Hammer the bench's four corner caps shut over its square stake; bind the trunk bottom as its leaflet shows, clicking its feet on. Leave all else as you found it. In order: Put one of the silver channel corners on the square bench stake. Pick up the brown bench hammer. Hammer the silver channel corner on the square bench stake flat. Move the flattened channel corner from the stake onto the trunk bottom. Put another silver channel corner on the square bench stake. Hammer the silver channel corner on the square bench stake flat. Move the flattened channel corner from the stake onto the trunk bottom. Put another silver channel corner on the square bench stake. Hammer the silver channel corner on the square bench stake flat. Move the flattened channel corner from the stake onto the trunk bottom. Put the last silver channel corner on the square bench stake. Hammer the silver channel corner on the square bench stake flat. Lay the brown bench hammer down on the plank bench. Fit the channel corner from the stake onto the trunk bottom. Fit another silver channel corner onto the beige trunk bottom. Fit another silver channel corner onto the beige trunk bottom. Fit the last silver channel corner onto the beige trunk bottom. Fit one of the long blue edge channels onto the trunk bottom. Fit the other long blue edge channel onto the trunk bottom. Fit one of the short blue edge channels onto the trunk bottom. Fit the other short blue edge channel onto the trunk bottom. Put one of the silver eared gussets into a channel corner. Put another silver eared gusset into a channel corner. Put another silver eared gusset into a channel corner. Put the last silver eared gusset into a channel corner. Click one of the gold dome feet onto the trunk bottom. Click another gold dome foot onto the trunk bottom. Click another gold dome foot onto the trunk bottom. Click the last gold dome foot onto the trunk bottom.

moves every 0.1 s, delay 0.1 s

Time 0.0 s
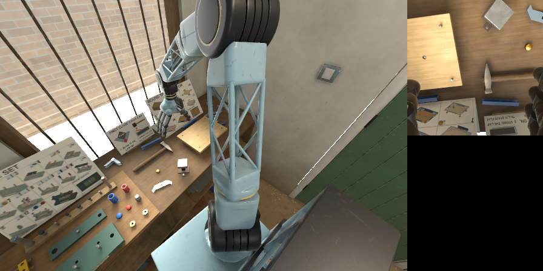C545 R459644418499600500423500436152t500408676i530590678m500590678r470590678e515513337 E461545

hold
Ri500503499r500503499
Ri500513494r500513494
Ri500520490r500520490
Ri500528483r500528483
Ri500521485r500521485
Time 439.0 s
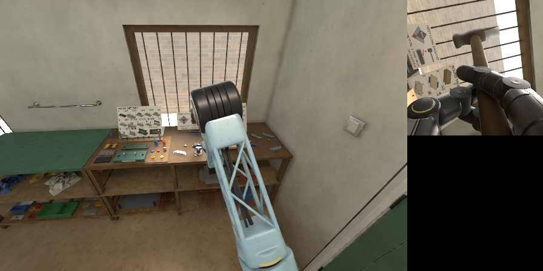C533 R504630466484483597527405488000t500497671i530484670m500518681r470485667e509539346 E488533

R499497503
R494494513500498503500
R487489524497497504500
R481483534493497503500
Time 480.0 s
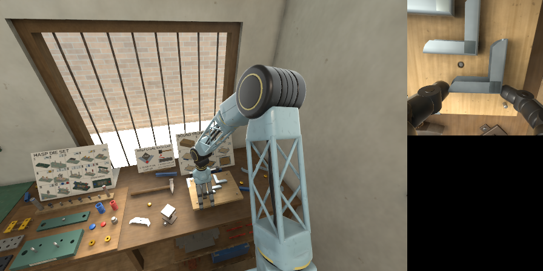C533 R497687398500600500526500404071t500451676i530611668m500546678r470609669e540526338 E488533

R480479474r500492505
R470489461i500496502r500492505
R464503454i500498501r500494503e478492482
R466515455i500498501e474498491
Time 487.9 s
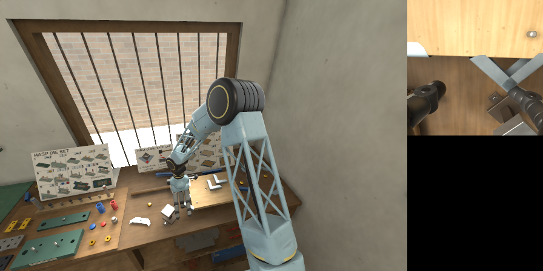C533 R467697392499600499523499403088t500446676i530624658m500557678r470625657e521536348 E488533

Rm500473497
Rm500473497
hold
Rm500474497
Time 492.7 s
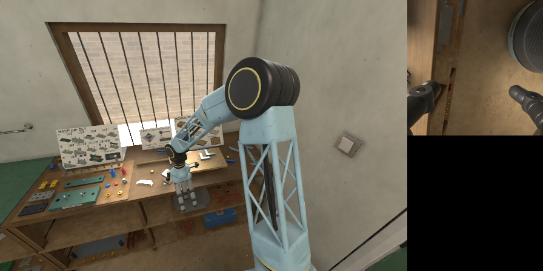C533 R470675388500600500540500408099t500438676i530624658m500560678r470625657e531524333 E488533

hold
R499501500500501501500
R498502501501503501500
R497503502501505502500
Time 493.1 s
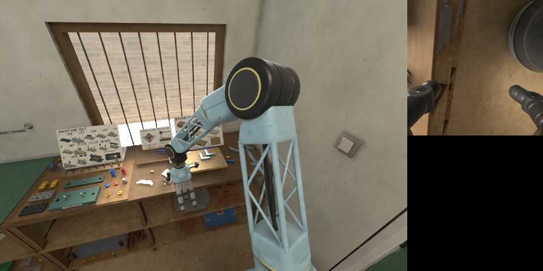C533 R470675388499600500538501408099t500438676i530624658m500560678r470625657e531524333 E488533

R496504502501506503500
R495505503501508504500
R494506504502509505500
R493507505502511505500
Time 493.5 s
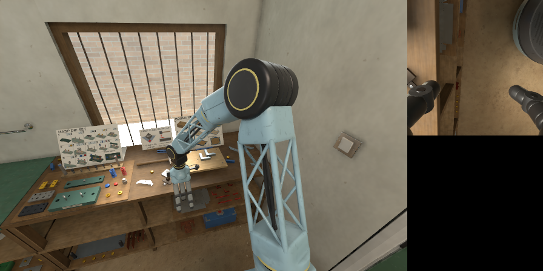C533 R468677390494600502528504404100t500438676i530624658m500560678r470625657e531524334 E488533

R493508505502513506500
R492508506502514507500e502502504
R492508507503516508500e503503505
R491508508503517509500
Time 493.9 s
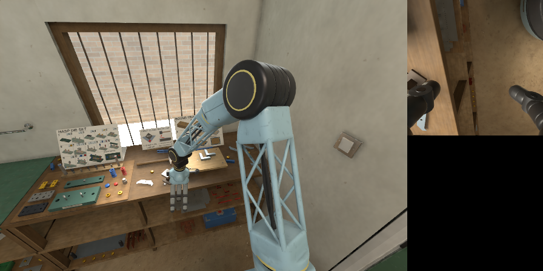C533 R464680392485599507507508401100t500437676i530624658m500560678r470625657e531525335 E488533

R491508509502519510500
R491508510502520510500
R492507511502521511500
R492507512502522512500e503504507
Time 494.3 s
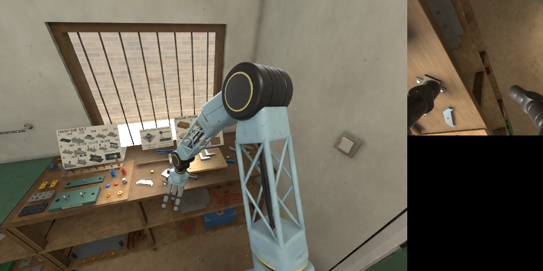C533 R460684397475596515477510403100t500437676i530624658m500560678r470625657e530526337 E488533

R493506514501523513500
R494505515501524514500
R495504515501525514500
R497503516501525515500
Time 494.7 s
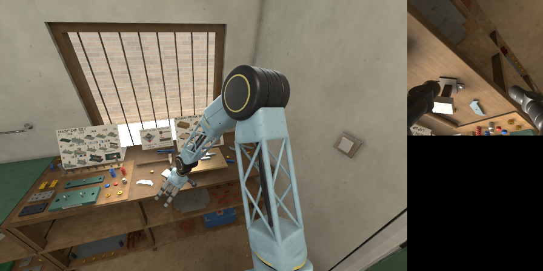C533 R457686403465590527444503417100t500437676i530624658m500560678r470625657e530528340 E488533

R500502517501526516500e502505508
R502502518501526517500e500505507
R503501517501526517500e498506507
R506502517501525517500e498507509
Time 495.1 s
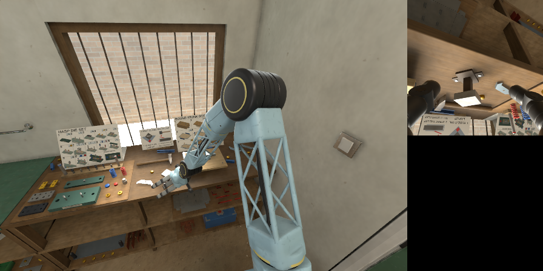C533 R457686410458582539421489439100t500437676i530624658m500560678r470625657e530530342 E488533

R511502518501525518500e498507510
R513503517501524518500e497509511
R515504516501523518500e496510511
R518503516502523518500e494510511
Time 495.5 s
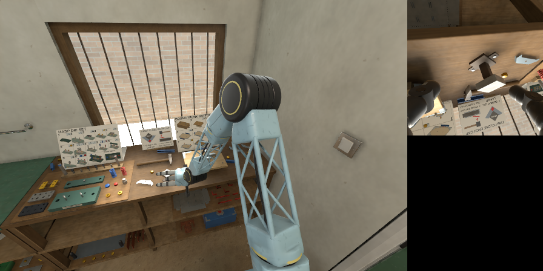C533 R461687417456571555410467470100t500437676i530624658m500560678r470625657e529533346 E488533

R520502514502522518500e494510511
R521501512502520518500e494511512
R521500511503519518500e493511511
R521498509504518518500e493511511
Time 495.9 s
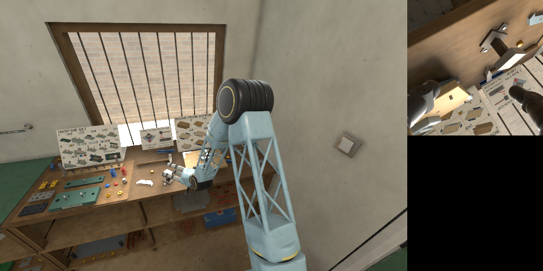C533 R470687424458557571419441499100t500437676i530624658m500560678r470625657e527538352 E488533

R522497508504517518500e493511511
R522495506504516518500e493511510
R522495505504514518500e493511510
R522494503504513517500e493511509
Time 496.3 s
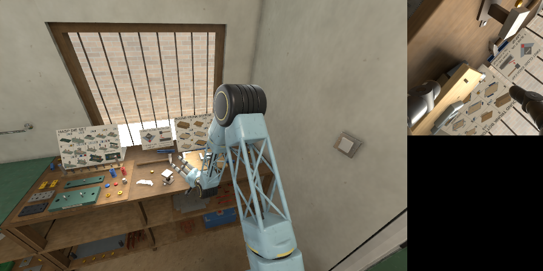C533 R480685427462543582439422513100t500437676i530624658m500560678r470625657e525542356 E488533

R521493502504512517500e493510509
R520492501505511516500e493510509
R519492500505510515500e494510509
R519492499505508514500e495510508
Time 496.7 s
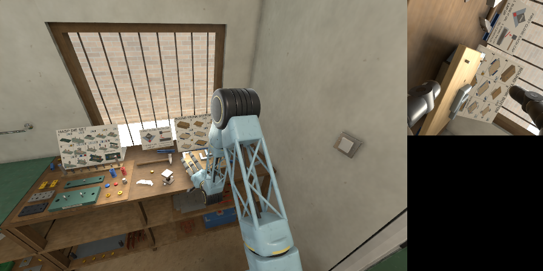C533 R487682428466532589458411516100t500437676i530624658m500560678r470625657e523545358 E488533

R517491499505507513500e495509507
R515492498504506512500e495509507
R514492497504506512500e495508506
R513492497504505511500e495508506
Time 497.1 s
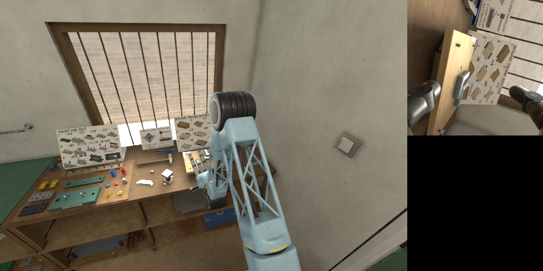C533 R495678427470521593478404515100t500437676i530624658m500560678r470625657e522548360 E488533

R511493497504504509500e496508505
R509493497504503508500e496506505
R508495497503502507500e497506504
R507495498503502505500e497504503
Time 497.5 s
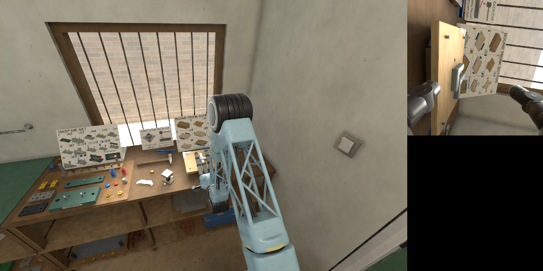C533 R499675426472512595493401511100t500437676i530624658m500560678r470625657e520551363 E488533

R506496499502502504500e498504503
R504497499501501503500e499503502
R502499499501501502500e499502502
hold
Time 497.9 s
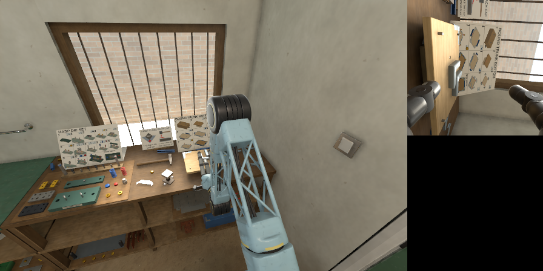C533 R501674426474509596498400509100t500437676i530624658m500560678r470625657e520552363 E488533

R500500500
hold
hold
R499509503
R498518507
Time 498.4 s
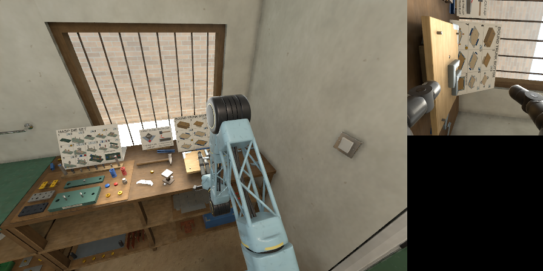C533 R501674426474509596498400508100t500437676i530624658m500560678r470625657e519553365 E488533

R497525510
R498526509
R498526509
R498526509
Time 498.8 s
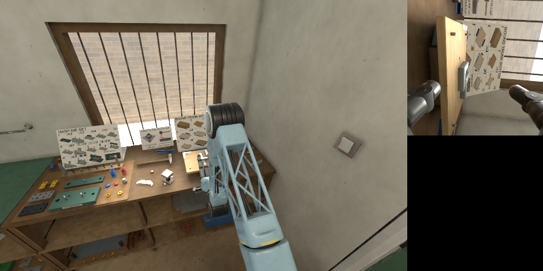C533 R500685430474509596498400508100t500437676i530624658m500560678r470625657e517564372 E488533

R497523508
R498518507
R499510504
R500503501
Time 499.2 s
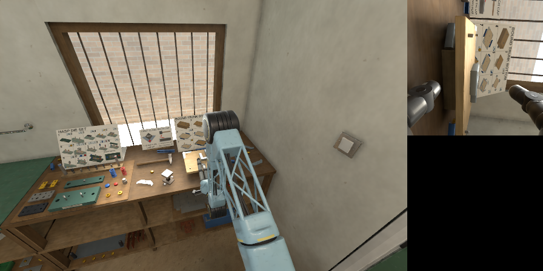C533 R499693433474508596498400508100t500437676i530624658m500560678r470625657e516572376 E488533

hold
hold
R498495501503499501500
R496490501506499501500t500496500m500504500
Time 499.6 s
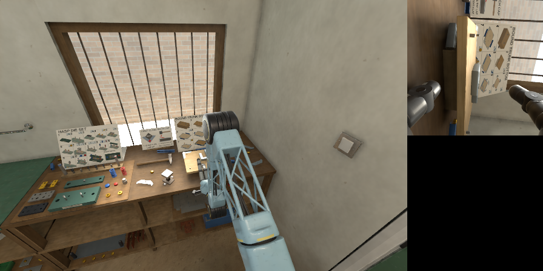C533 R499692433474507596498400507100t500437676i530624658m500560678r470625657e516572376 E488533

R495488502508500502500t500493500m500507500
R495488501508500502500t500490500m500510500
R495488501508500502500t500488500m500511500
R495488501508500502500t500489500m500511500
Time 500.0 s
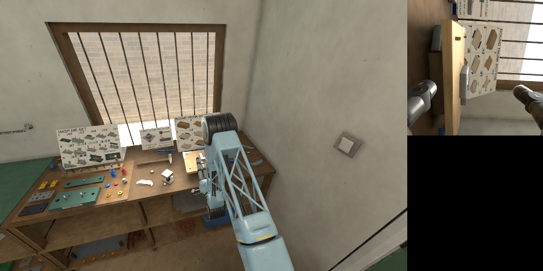C533 R497687433473496596501400496119t500428676i530624658m500570678r470625657e515574377 E488533

Rt500488500m500511500
R499498500t500488500m500511500
R500500500501500500500t500487500m500511500
R500500500t500490500m500509500
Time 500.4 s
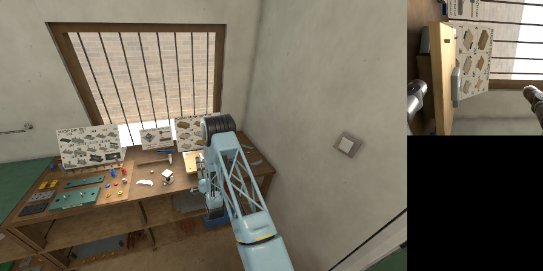C533 R496685433474492596502400492144t500416676i530624658m500583678r470625657e514575377 E488533

hold
hold
R496503507503500501500
R491506514507501502500
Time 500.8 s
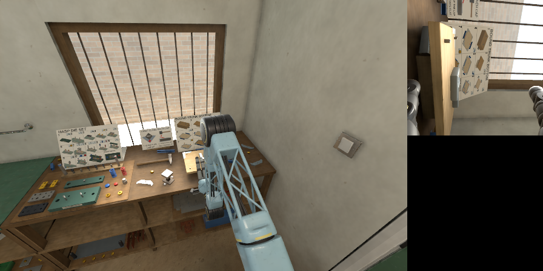C533 R496685434474491596502400491152t500408676i530624658m500590678r470625657e514576378 E488533

R488508518509502502500
R489507517508502502500
R491505516506501502500
R493504515505500501500
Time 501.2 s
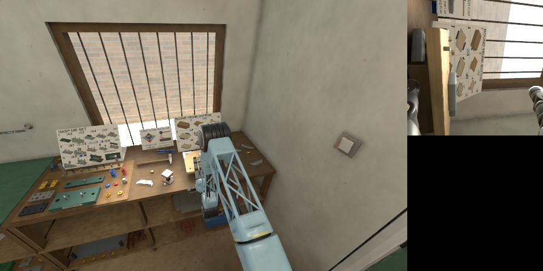C533 R491687441476479595505402480152t500408676i530624658m500590678r470625657e511585381 E488533

R493503514505500501500
R493502514504500501500
R493502510503500501500
R494501506
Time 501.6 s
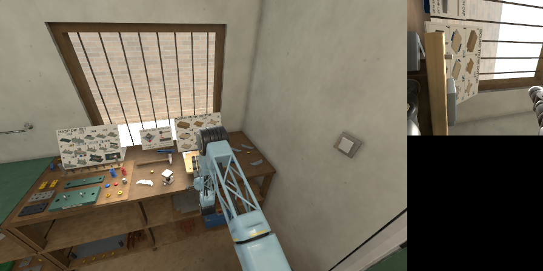C533 R489689447477473593506404474152t500408676i530624658m500590678r470625657e510591383 E488533

R493501503502500500500
R492500503
R490500504
R490499505t500500499
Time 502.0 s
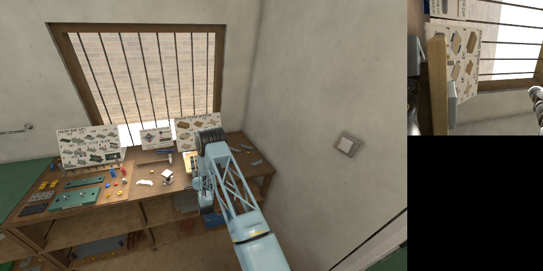C533 R486689447477473593505404473152t500407676i530624658m500590678r470625657e508593383 E488533

R490499505
R490499505t500501500
R489498505t500502501
R488499505
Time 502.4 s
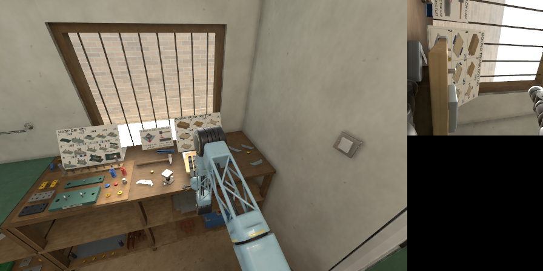C533 R483689447477475594504403475152t500405674i530624658m500590678r470625657e506591382 E488533

R488499505t500504502
R489500504
R492499500t500501501
R492499498
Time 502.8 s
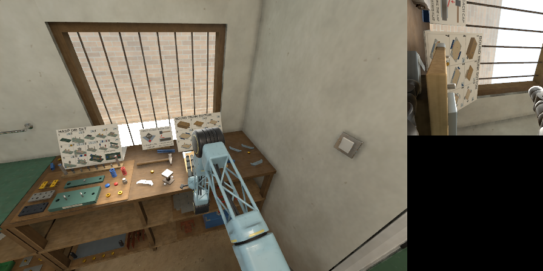C533 R479689448477472593506404472152t500408676i530624658m500590678r470625657e505593382 E488533

R492500498
R492501498
R492500499
R493500499
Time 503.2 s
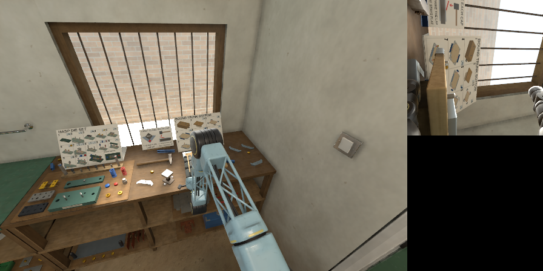C533 R475689447477471593507404472152t500407676i530624658m500590678r470625657e503594382 E488533

hold
hold
R504500499
R508500498
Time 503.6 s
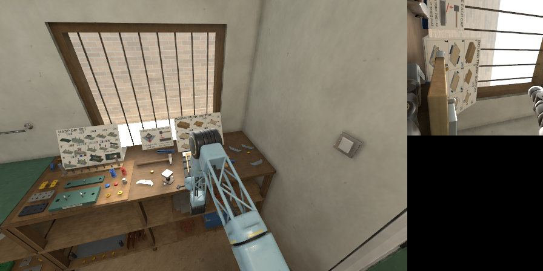C533 R475689447477471593507404472152t500407676i530624658m500590678r470625657e503594381 E488533

R510499498
R511499499
R510500500
R509501501
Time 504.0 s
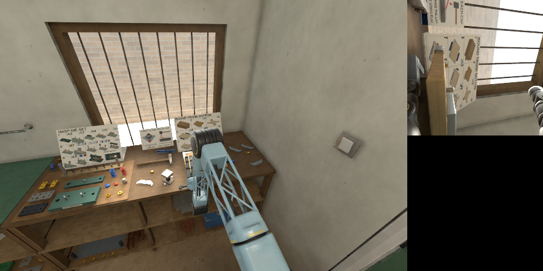C533 R479689447477471593506404472152t500407676i530624658m500590678r470625657e505593382 E488533

R506500501
hold
hold
hold
R493500497
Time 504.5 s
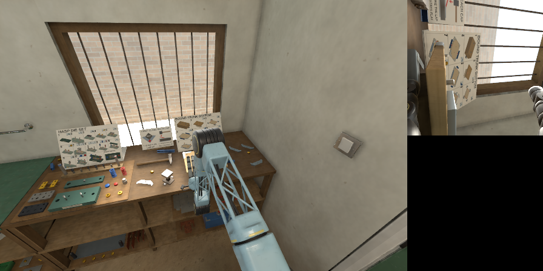C533 R481689447477471593507404472152t500407676i530624658m500590678r470625657e506593382 E488533

R485499494499500500500
R481498492
R482498492499501500500t500502500i500501499m500498500
R482499494497502501500t500502501m500496502r500499501
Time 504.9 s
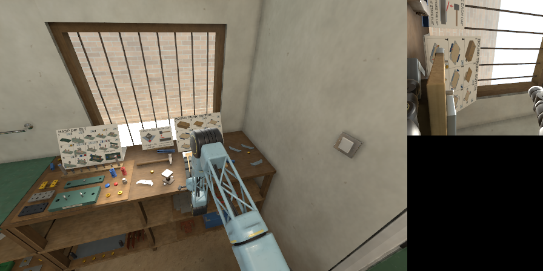C533 R475688445477472593507404473152t500407676i530624658m500590678r470625657e502593381 E488533

R480500496496503503500t500508503i500498501m500487504r500495504
R480499496496503504500t500502499i500501498m500498499r500501500
R482500497496504505500t500502499m500499498
R489499500495505507500t500500498m500502498
